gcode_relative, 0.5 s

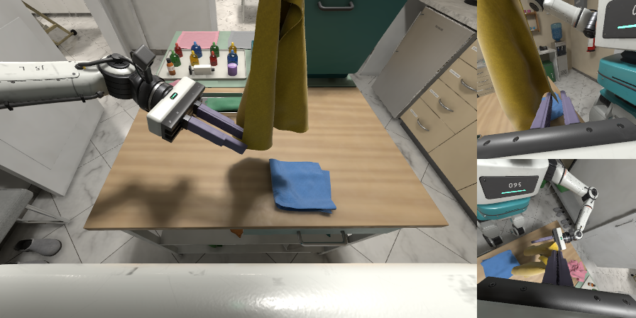R 436 -63 1296, -11 63 -77, 64 64 43, 2. L 376 -9 1036, -32 -88 -34, -94 34 0, 22. Base. Head 0 55. Camera 142 0 1310, 57 0 -82, 0 -100 0

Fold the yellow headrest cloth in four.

T1 G91 G1 X0.0 Y0.0 Z0.0 A0.0 B0.0 C0.0 S2.4
T2 G91 G1 X-2.8 Y-8.6 Z-4.5
